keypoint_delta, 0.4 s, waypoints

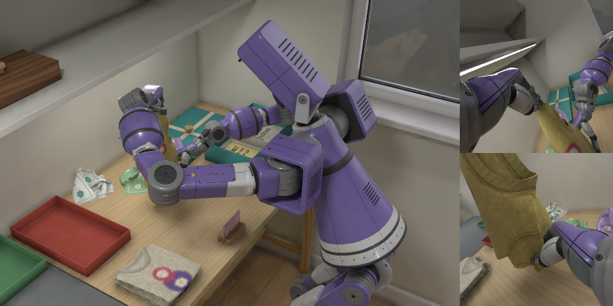R -198 1164 1591, -21 63 -75, -94 7 33, 0, tips 13 38 125, 21 49 125, 4 51 125, -13 47 122. L -229 884 1583, 8 88 47, -16 47 -87, 0, tips 13 -41 124, 21 -45 124, 5 -53 126, -13 -47 122. Base. Camera 1281, 0 55 83, 100 0 0

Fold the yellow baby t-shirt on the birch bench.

R507488512502510506493509509t506536482i498480490m501491495r500500500 L498501500498500500497500500t506469484i498517491m500512494r500500500 B500500500
